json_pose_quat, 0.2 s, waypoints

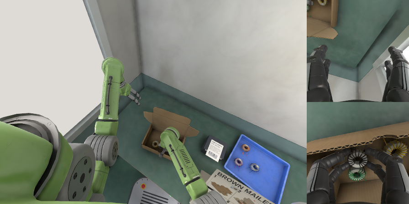R 369 -2 801, 6 -2 -100, 29 96 0, 30, tips 20 -22 145, 18 24 145, -18 27 146, -18 -28 146. L 488 286 1087, 13 1 -99, -13 99 -1, 126, tips 19 74 147, 18 -74 147, -18 -74 147, -18 74 147. Base. Camera 103 20 1663, 57 16 -81, 26 -96 0
{"right": {"position": [0.369, -0.002, 0.801], "rotation": [0.033, 0.147, 0.989, -0.003], "gripper": 0.030, "thumb": [0.020, -0.022, 0.145], "index": [0.018, 0.024, 0.145], "middle": [-0.018, 0.027, 0.146], "ring": [-0.018, -0.028, 0.146]}, "left": {"position": [0.488, 0.286, 1.087], "rotation": [0.066, -0.064, 0.996, 0.000], "gripper": 0.126, "thumb": [0.019, 0.074, 0.147], "index": [0.018, -0.074, 0.147], "middle": [-0.018, -0.074, 0.147], "ring": [-0.018, 0.074, 0.147]}, "base": [0.000, 0.000, 0.000]}

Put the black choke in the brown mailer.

{"right": {"position": [0.368, -0.001, 0.842], "gripper": 0.032, "thumb": [0.020, -0.023, 0.145], "middle": [-0.018, 0.027, 0.147], "ring": [-0.018, -0.029, 0.146]}, "left": {"thumb": [0.019, 0.073, 0.147]}}
